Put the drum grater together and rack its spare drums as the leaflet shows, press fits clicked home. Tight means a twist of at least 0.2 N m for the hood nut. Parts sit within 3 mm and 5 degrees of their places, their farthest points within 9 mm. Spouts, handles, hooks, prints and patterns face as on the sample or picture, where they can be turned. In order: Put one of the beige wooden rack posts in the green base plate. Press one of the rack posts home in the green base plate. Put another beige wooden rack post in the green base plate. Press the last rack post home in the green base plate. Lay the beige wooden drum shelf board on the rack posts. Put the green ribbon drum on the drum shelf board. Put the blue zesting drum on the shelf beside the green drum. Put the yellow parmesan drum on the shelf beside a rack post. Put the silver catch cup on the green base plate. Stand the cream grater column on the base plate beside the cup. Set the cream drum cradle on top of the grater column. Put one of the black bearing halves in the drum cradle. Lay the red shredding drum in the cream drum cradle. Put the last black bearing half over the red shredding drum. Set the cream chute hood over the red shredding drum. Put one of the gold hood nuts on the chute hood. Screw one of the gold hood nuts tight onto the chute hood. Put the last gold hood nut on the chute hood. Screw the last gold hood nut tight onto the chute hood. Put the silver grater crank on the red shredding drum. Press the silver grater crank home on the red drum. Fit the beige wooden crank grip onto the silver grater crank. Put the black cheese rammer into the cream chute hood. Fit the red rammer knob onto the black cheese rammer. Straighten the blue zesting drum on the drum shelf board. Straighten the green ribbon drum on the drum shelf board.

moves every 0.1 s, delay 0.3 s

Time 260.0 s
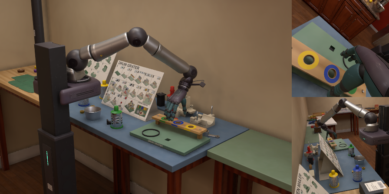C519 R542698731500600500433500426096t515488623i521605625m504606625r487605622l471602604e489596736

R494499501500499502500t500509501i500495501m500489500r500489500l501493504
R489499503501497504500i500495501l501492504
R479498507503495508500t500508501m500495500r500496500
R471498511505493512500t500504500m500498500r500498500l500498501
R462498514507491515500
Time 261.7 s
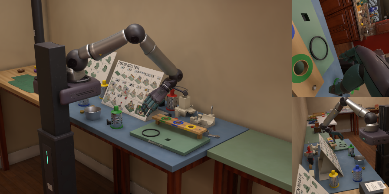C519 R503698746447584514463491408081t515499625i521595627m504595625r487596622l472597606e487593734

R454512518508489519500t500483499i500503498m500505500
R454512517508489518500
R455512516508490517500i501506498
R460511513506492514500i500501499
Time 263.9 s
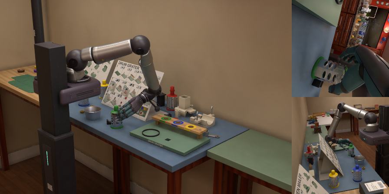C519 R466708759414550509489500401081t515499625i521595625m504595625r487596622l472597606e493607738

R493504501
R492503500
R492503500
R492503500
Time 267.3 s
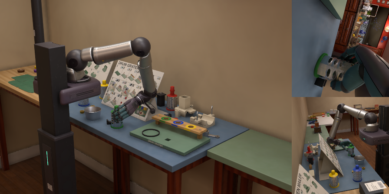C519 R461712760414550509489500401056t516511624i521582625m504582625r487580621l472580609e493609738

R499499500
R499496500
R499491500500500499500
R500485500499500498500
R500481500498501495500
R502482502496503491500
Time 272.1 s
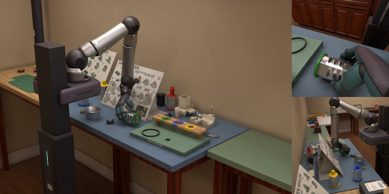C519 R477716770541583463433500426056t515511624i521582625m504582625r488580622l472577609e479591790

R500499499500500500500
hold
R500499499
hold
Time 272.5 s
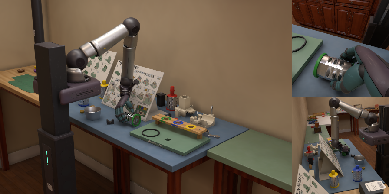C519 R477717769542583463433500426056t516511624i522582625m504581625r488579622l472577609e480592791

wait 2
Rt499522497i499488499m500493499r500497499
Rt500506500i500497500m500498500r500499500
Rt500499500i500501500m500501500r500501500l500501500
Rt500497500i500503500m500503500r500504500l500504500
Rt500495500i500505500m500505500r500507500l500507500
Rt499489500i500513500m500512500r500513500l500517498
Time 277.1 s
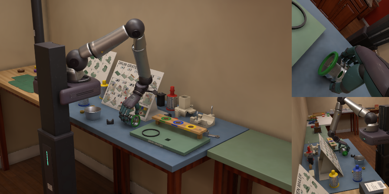C519 R479716766491599508433500426068t515505625i521589626m504587625r488589622l473589609e486587747

Rt500504500i500496500m500495500r500495500l500495500
Rt500499500i500496500m499500500r500495500l500495500
Ri500496500m500501500r500495500l500495500
Rt500511499m500497499r500497500l499500500
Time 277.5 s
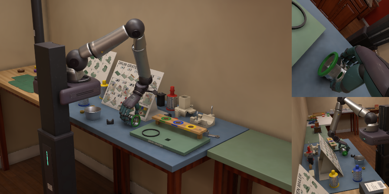C519 R479716766491599507433500426060t515508625i521584626m504583626r488582622l473581609e486587747

Rt501524498i499492499m500493499l500502500
Rt502533494i499488498m500491498r500497499l500502500
Rt501530495i499486498
Rt500530494i500483498m500489498l500498500
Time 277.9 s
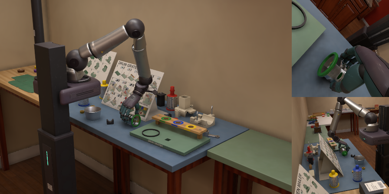C519 R479716766491599508433500426058t516509624i521582626m504582625r488580622l472579609e486587747

hold
R499497500
R499493500
R499487500500499499500
R498479500499499497500
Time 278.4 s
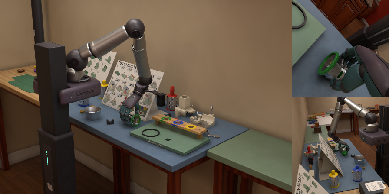C519 R479716766491599508433500426056t517511624i521583625m503582625r487581621l472578609e486587747

R498472500497498493500
R497466500495497489500
R497463501492495485500t498529494m501489498
R496463501491495482500
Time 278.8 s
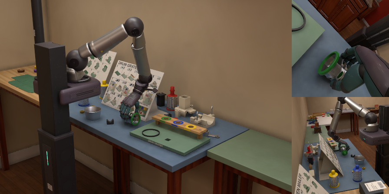C519 R479712766493600507433500425056t517511624i521582625m503582625r487581621l472578609e483582747

R498465501490494480500
R501468499490494480500
R508474496490494480500
R515481493490494480500
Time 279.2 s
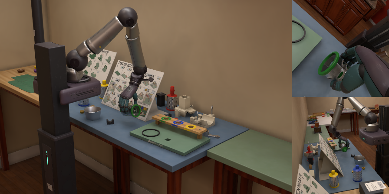C519 R479700766510600498438505422056t515511624i521582625m504582625r487581621l472578609e473569754

R522487490490494480500
R526490488489494479500
R528492487489494479500
R529492487489494479500
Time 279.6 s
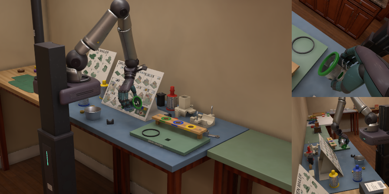C519 R483692764532594489445509417057t514510624i521582625m504582625r487581621l472578609e466563761

R529493487490494479500t501530495i500485498
R530493487490494479500
R530494487490494479500
R530494487490494480500
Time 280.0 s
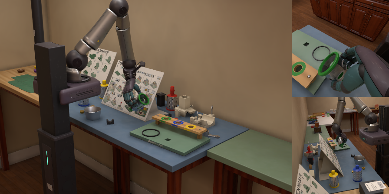C519 R493689760554582481453510412056t514510624i521582625m504582625r487581621l472578609e466564769

R530494487490494479500
R530494486490494479500
R530494486489494479500
R530494486489494479500
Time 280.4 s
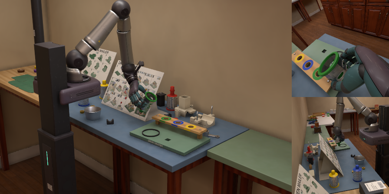C519 R504687756572565476462509408057t514510624i521582625m504582625r487581621l472578609e469569776

R530495486490494480500t502530494
R530495486490494480500
R527497487491494482500
R523499489492495484500
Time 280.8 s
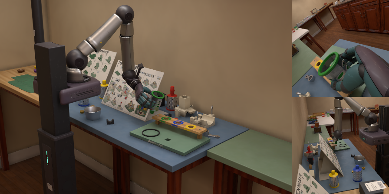C519 R515684751587543475470506405057t514510624i521582625m504582625r487581621l472578609e474578783

R516504492494496488500e515529507
R509508495
R504511497
R501510498
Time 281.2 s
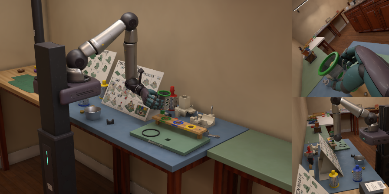C519 R524682747595522478477502403056t515510624i521582625m504582625r487581621l472578609e479588787

R500508499500500499500
R499504499
hold
hold
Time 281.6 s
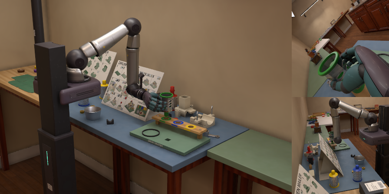C519 R526686746596518479478500402056t515510624i521582625m504582625r487581621l472578609e482593787

hold
R499502499499500501500
R498504498
R498506498499500501500t502530495
R499507499499500501500
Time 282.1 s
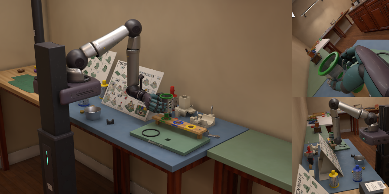C519 R526686746596517479478500402056t515510624i521582625m504582625r487581621l472578609e482594788

R499507499
R499507499
R499507499
R499507499
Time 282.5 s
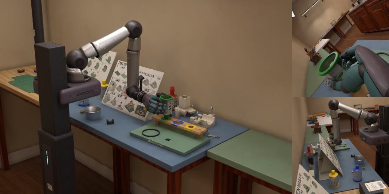C519 R526689746596518478478499402056t515510624i521582625m504582625r487581621l472578609e483596788

R499507499
R499507499
R499507499
R499507500
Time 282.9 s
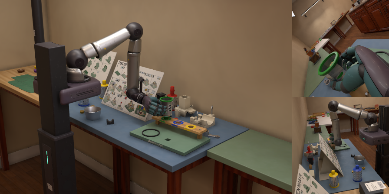C519 R526691746596518478478499402056t515510624i521582625m504582625r487581621l472578609e484598789

R499507500
R499507500
R499507499
R499507499
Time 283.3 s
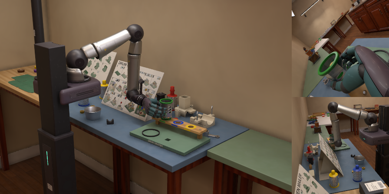C519 R526694746596518478478499402056t515510624i521582625m504582625r487581621l472578609e485601789

hold
hold
hold
Rt501525497i499488499m500492499r500497500
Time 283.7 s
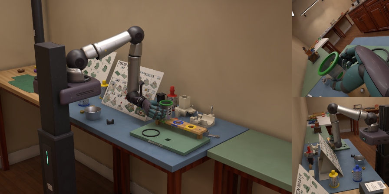C519 R526696746596518478478498402056t516510624i521582625m504582625r487581621l472578609e485603789

Rt500509500i500495500m500497500r500499500
Rt500499500i500501500m500501500r500501500l500501500
Rt500497500i500503500m500503500r500503500l500503500
Rt500496500i500505500m500505500r500505500l500506500
Rt499487500i500514500m500514500r500513500l501514498
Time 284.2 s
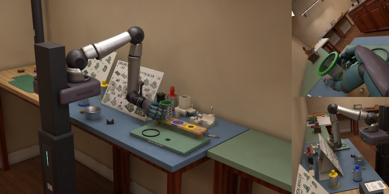C519 R525696746596518478478498402059t516509625i522582626m504582625r487581622l472578609e485603789

Rt499490500i500510500m500510500
Rt500495500
Rt500501500l500503500
hold
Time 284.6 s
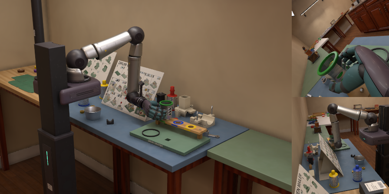C519 R526696746596518478478499402082t515498625i522595626m504594625r487593622l473591608e485604789

Rl500501500
R496499500l500502499
R491497501
R482495504
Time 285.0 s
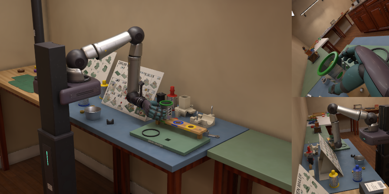C519 R526696746596518478478499402082t515498625i522595626m504595625r487595622l473594607e485603789

R475491507500499500500
R472484514500497501500
R473475522499495501500
R477464530499492502500
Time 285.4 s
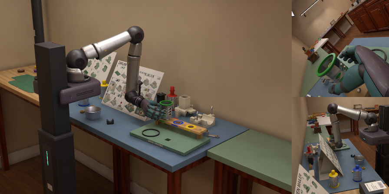C519 R521695747596518479478499402081t515498625i522595626m504595625r487595622l473596606e484602791

R480456537499489502500
R483450540499487503500
R484448542498487503500
R485447543498486503500
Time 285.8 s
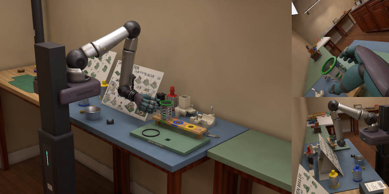C519 R513685756597520486486497401081t515498625i522595626m504595625r487595622l473596606e478592795

R485447544498486502500
R485447543499486502500
R484449543499486502500
R479455542499486503500
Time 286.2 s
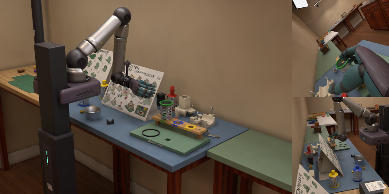C519 R509668771597524501502495400081t515498625i522595626m504595625r487595622l473596606e464574794

R472463542498486503500
R463475541498486503500e466478490
R454485540498486503500
R448493539499486503500
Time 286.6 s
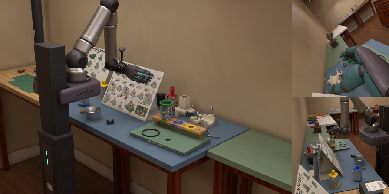C519 R502653786595527515518494402081t515498625i522595626m504595625r487595622l473596606e447558788

R445497539499486503500
R444499539499486503500
R443499539498486503500
R443499539498487503500
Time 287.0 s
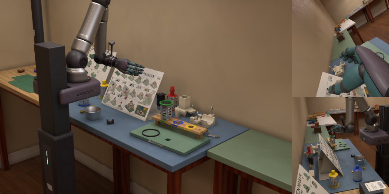C519 R486650801590531529533493406081t515498625i522595626m504595625r487595622l473596606e439555788

R443499539499487503500
R444500539499486503500
R444500538499486503500e484507519
R445503536499486503500
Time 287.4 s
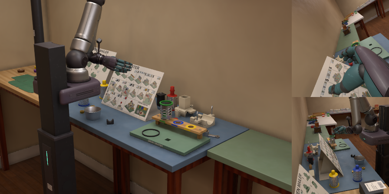C519 R467649814584535542547493412081t515498625i522595626m504595625r487595622l473596606e432555794

R446508533499486503500
R448520525499486503500
R451531517498486503500
R453542510498486504500e473535547
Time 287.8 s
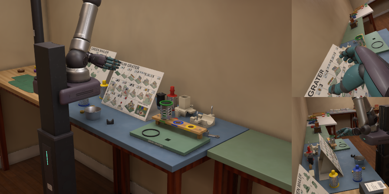C519 R449650828575538554560494420081t515498625i522595626m504595625r487595622l473596606e426558801

R455548506498486504500e463538545
R456552503499486504500e458543544
R456554502499486503500
R456554501499486503500
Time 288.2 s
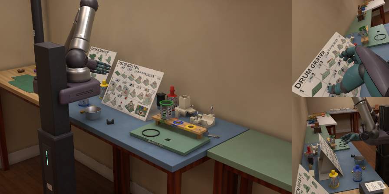C519 R433663833564542564572494431081t515498625i522595626m504595625r487595622l473596606e418568815

R456554501498486504500
R456553501498486504500
R456553502498486504500
R457553503499486504500
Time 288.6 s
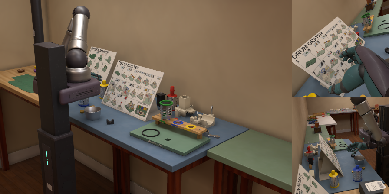C519 R418680835552545573582496443081t515498625i522595626m504595625r487595622l473596606e405584828

R460551503498487503500
R468545505499489503500
R477536507499492502500
R487525508499495502500
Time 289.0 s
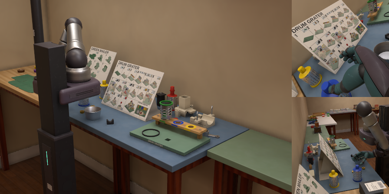C519 R403698837539548579590499457081t515498625i522595626m504595625r487595622l473596606e391601834

R495514507499497501500
R499506505
R500502502
hold
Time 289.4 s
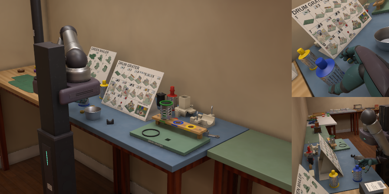C519 R397708839532550581593500463081t515498625i522595626m504595625r487595622l473596606e386610836

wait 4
R502499498
hold
hold
hold
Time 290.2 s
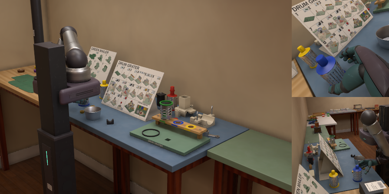C519 R397709840531550581593500464081t515498625i522595626m504595625r487595622l473596606e386610836

hold
R501501501
R502504504
R504507509
R506510512
R507510515
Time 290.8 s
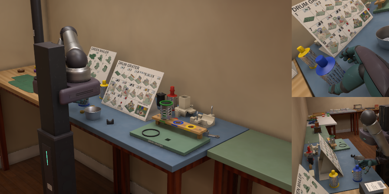C519 R397709840531550581593500464081t515498625i522595626m504595625r487595622l473596606e386610836

R507510515
R505508512
R504506508
hold
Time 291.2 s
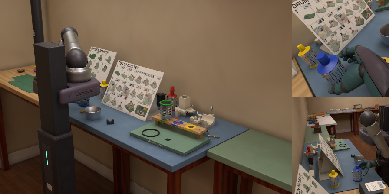C519 R399712845531550581593500464081t515498625i522595626m504595625r487595622l473596606e388612837

hold
hold
hold
Rt500504500i499496500m500495500r500495500l500487503
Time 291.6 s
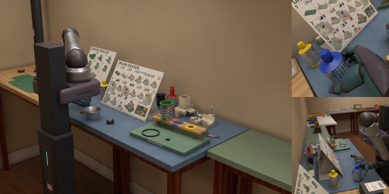C519 R400714848531550581593500464081t515498625i522595626m504595625r487595622l473596606e389613837

hold
Ri500496500m500495500r500495500
Rt500503500i500496500m500495500r500495500l500495500
Rt500503500i500496500m500495500r500495500l500496500
Rt500503500i500496500m500495500r500495500l500496500
